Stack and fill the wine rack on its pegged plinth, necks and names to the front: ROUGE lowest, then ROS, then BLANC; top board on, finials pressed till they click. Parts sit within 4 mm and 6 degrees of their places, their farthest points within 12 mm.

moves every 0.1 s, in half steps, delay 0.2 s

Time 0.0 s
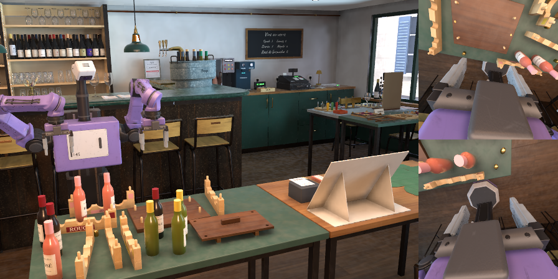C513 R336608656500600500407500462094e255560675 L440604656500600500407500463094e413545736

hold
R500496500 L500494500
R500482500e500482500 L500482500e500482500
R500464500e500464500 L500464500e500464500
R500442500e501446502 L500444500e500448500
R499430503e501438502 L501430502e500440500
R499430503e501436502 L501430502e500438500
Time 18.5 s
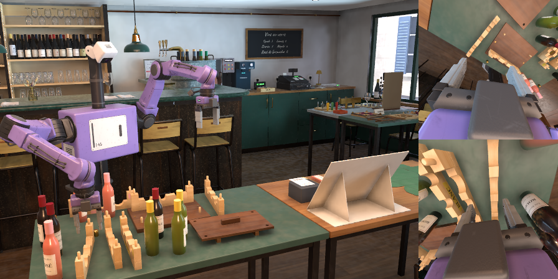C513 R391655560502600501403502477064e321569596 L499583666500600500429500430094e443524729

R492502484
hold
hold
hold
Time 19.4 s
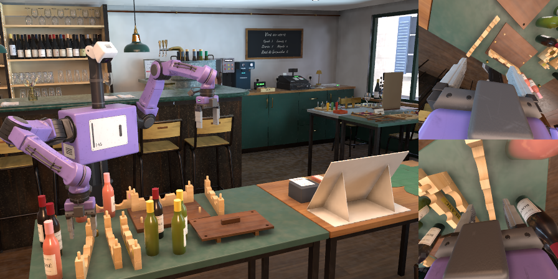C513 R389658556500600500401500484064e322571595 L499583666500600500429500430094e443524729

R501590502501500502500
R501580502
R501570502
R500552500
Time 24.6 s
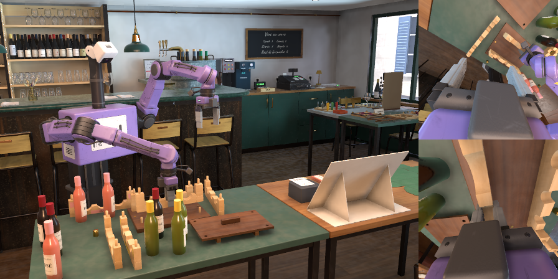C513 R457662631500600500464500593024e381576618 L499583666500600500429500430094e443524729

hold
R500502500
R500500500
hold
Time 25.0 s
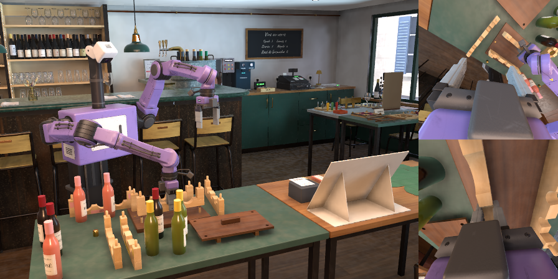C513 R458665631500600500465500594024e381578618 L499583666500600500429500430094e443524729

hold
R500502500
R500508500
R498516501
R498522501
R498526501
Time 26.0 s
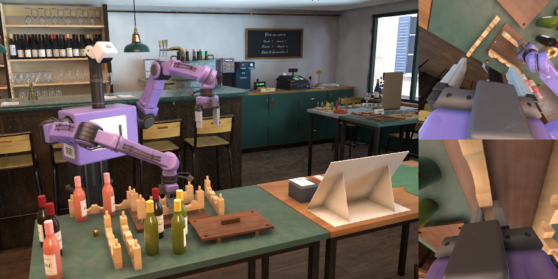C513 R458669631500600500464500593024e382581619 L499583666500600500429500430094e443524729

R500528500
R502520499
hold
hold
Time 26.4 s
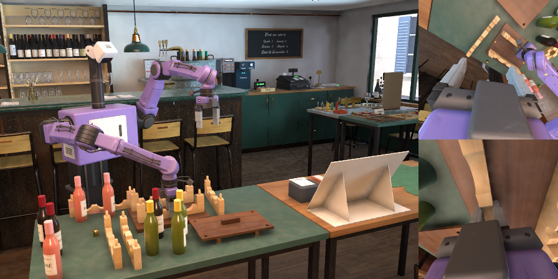C513 R458674631501600500464500593024e382583619 L499583666500600500429500430094e443524729

hold
R500504500500500500540
R500504500500500500540
R500504500500500500540
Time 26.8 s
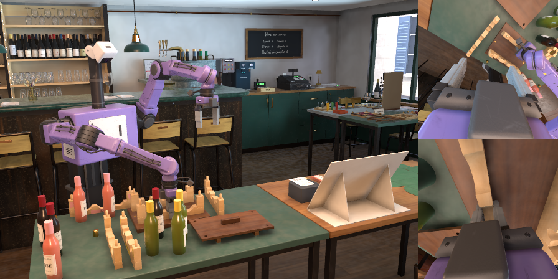C513 R458674631501600500464500593031e382583619 L499583666500600500429500430094e443524729

R500500500500500500518
hold
hold
R500496500
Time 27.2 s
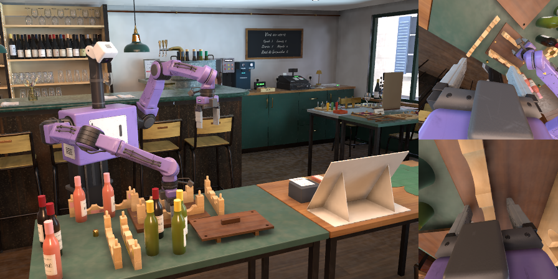C513 R458675631501600500464500593080e383584619 L499583666500600500429500430094e444524729

R500484500
R498466501
R489440497501500497500
R478420493502500495500
R460404483505500488500
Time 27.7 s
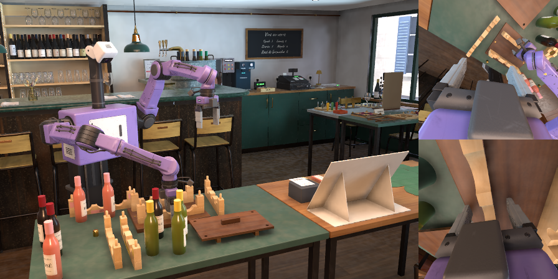C513 R458672631501600500464500593080e382581619 L499583666500600500429500430094e444524729

R437400474507500483500
R416402465509500478500e371424420
R400406459511500474500e349432421
R392408457512498471500
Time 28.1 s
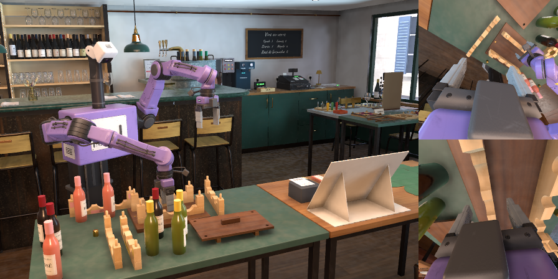C513 R452659629507600502464501593080e370571609 L499583666500600500429500430094e444524729

R388410457514498470500
R387410455514498470500
R385412456514500470500
R384422454512500471500
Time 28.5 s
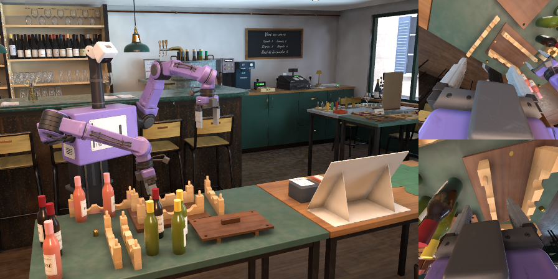C513 R436645622521597507464501593080e344563599 L499583666500600500429500430094e444524729

R379436453512500471500
R374454448512498471500
R369472446512498471500
R366484446512498471500
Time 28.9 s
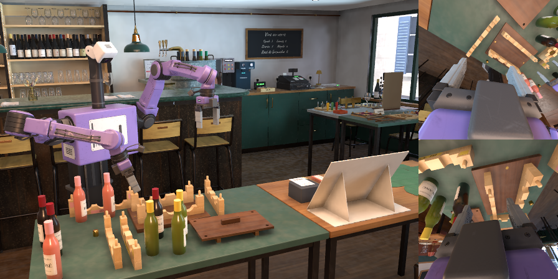C513 R419634615536592513464501593080e314566597 L499583666500600500429500430094e444524729

R363492445512500471500
R361496446514500470500
R361498446514500470500
R361498444514498470500
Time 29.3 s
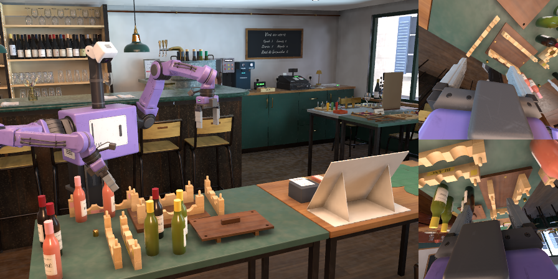C513 R400630607550585519463501593080e286581606 L499583666500600500429500430094e444524729

R361500444512498471500
R362506443512498471500
R363516445512500471500e440568610
R366530446512500471500
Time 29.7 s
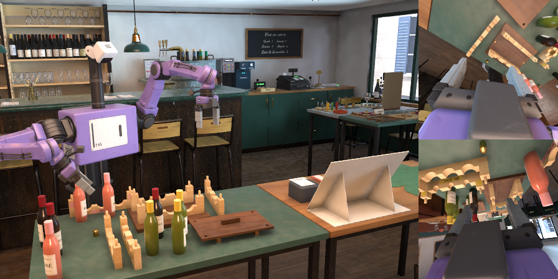C513 R380630599562575524463500593080e269599624 L499583666500600500429500430094e444524729

R369542446512500471500
R369552446512500471500
R371560447512498471500
R371566447513498469500
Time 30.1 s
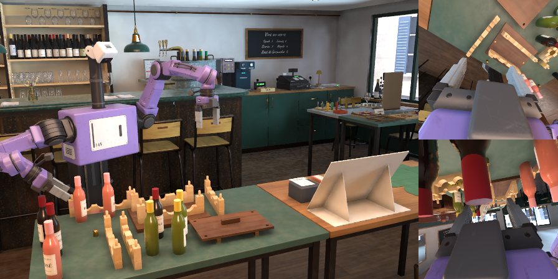C513 R360633591572563529463500593080e263606637 L499583666500600500429500430094e444524729

R374566448511500469500
R380564452512500471500
R391556455509500475500
R412546465508500480500
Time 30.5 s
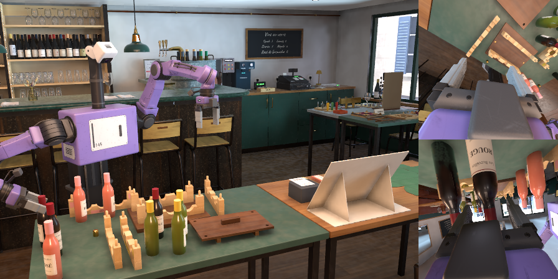C513 R342643583581549533462500593080e262608640 L499583666500600500429500430094e444524729

R434534473506500486500
R460520484
hold
R492504497
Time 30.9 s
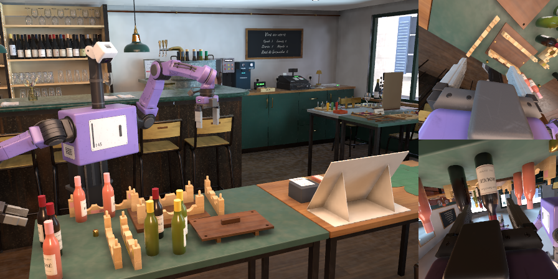C513 R329649577586538535462500593080e263608637 L499583666500600500429500430094e443524729

hold
hold
hold
R511508503
R526516511
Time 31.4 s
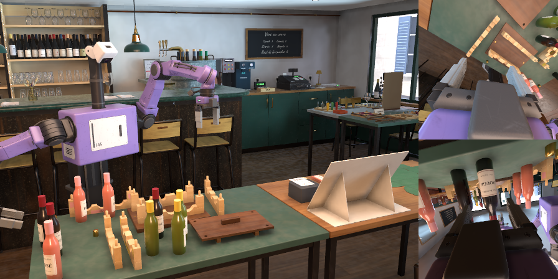C513 R327650577586537535462500593080e264607637 L499583666500600500429500430094e443524729

R551530521
R572542530
R584552535
R586554536
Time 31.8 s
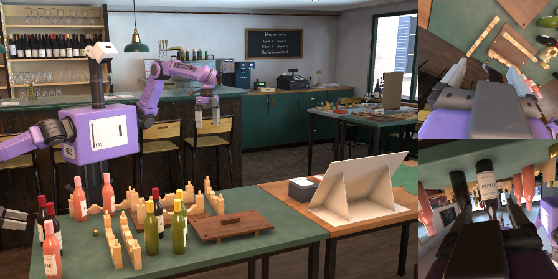C513 R333654579586537535462500593080e264609637 L499583666500600500429500430094e443524729

R578550534
R568542530
R552532523e508514498
R538522516e504508500
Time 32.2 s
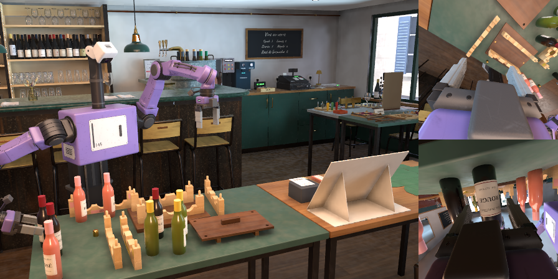C513 R345661584586537535462500592080e266614637 L499583666500600500429500430094e443524729

Re502502499
R512506505
hold
hold
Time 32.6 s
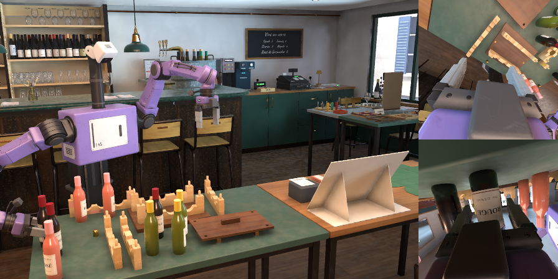C513 R349664586586537535462500593080e266615637 L499583666500600500429500430094e443524729

hold
R500500500
R500500500500502500460
R500500500500502500460
R500500500500500500460
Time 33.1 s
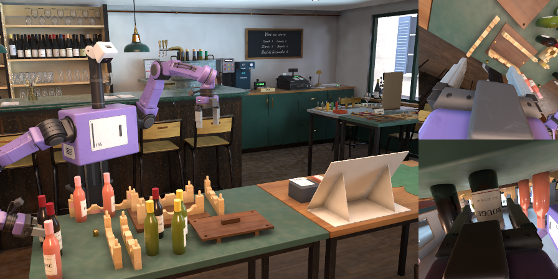C513 R350664586586537535462500593076e266615637 L499583666500600500429500430094e443524729

R500500500500500500460
R500498500500500500490
R500484500500500500490
R500464500500500500490
R500428500
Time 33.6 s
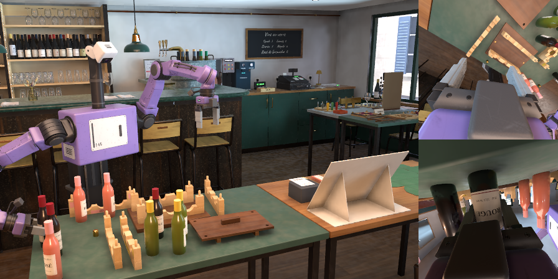C513 R350664586586537535463500593054e266615638 L499583666500600500429500430094e443524729

R499400503
R499396503
R499410503
R501442502
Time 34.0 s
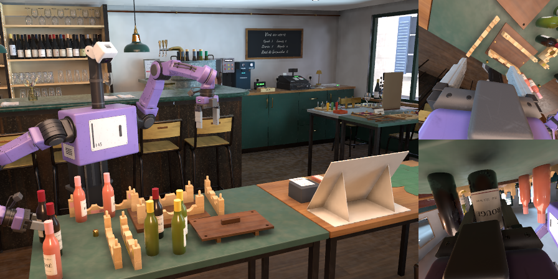C513 R350655586586538534463500593054e264613640 L499583666500600500429500430094e444524729

R500466500
R500486500
hold
hold
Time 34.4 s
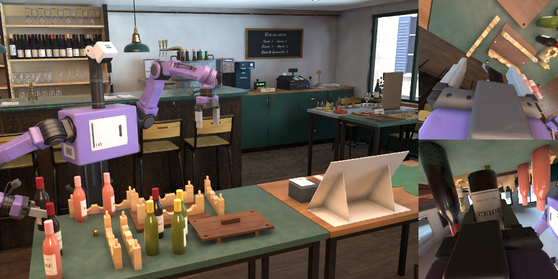C513 R349646586586538535463500593054e264612641 L499583666500600500429500430094e443524729

hold
hold
R513494507491498500500
R528490515481498503500
R559482530463494506500
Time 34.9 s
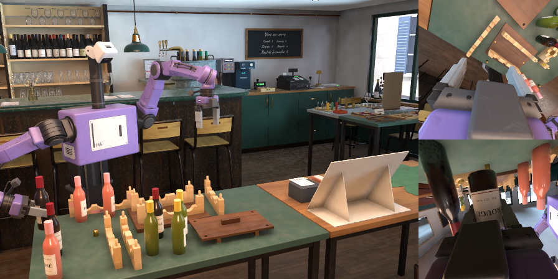C513 R350646586586538535463500593054e264612641 L499583666500600500429500430094e443524729

R584474544447492511500
R612466559431486515500
R629462566422482518500
R641464571416476521500
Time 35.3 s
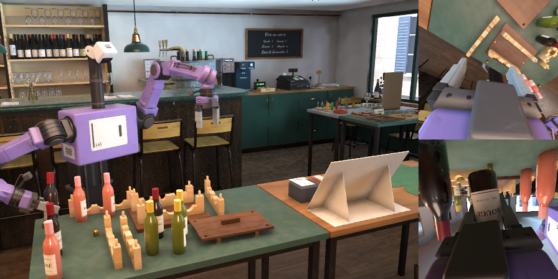C513 R360643591583549528459519589054e263612642 L499583666500600500429500430094e443524729

R646470573414472524500
R648478577415466528500
R649488578419464531500
R644494578423460533500
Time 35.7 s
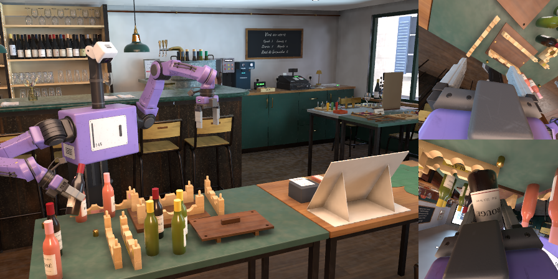C513 R381639601572568513443546568054e266605631 L499583666500600500429500430094e443524729

R642498578428460535500e685314326
R638500575432458538500
R638500575436456538500
R642500578439452543500
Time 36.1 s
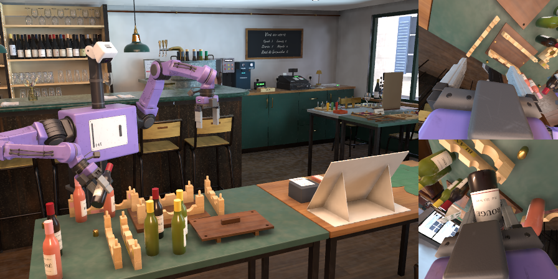C513 R401639612556583497423553536054e288580605 L499583665500600500429500430094e443524729

R644502578441450546500
R640514579443448552500
R631532574445446555500
R608554566452448556500
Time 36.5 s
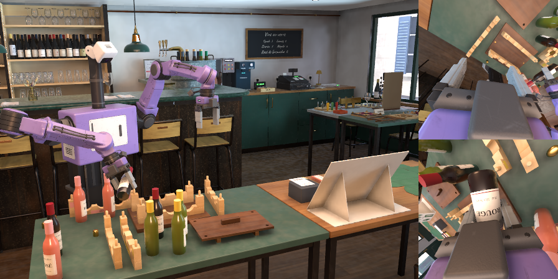C513 R422641622538591482408539500054e331558599 L499583666500600500429500430094e443524729

R585574551461454552500
R557576536472464542500 L498498501
R536566522481474528500
R520544512489484517500
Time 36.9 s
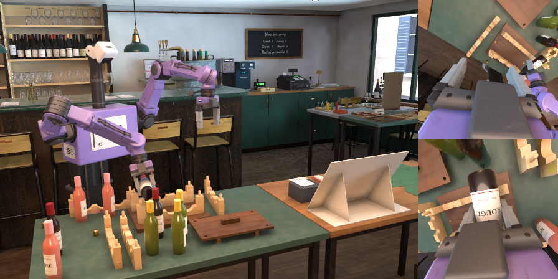C513 R436650630518593469405509471054e364555612 L499583666500600500429500430094e443524729

hold
hold
hold
R500498500
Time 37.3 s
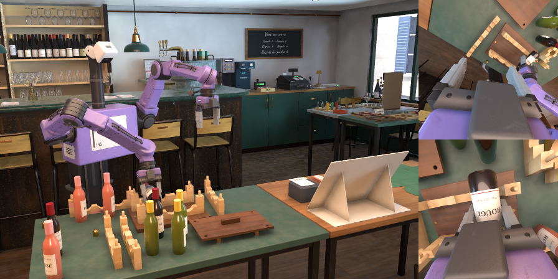C513 R439656632514593465407501464054e371557616 L499583666500600500429500430094e443524729

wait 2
R498502501
R498512501
R498526501
R500540500
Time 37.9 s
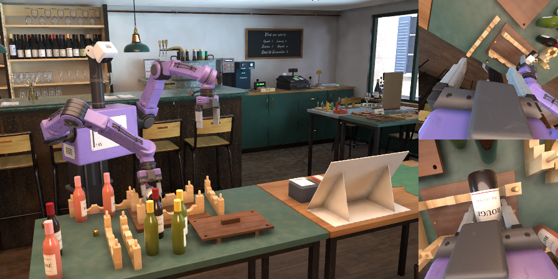C513 R439657632514593465407501464054e371558616 L499583666500600500429500430094e444524729

R500548500
R500552500499500503500
R500548500
R498540501
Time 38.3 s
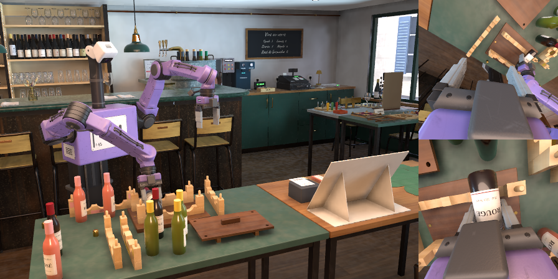C513 R439663631514593465407500464054e374562616 L499583666500600500429500430094e444524729

R498530501
R498520501
R498512501
hold
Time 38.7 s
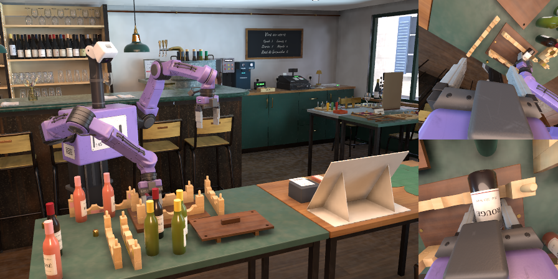C513 R439669631513593465407499464054e376565617 L499583666500600500429500430094e444524729

hold
hold
hold
R500500500500500500510 L498500501500500500471
R500500500500500500507
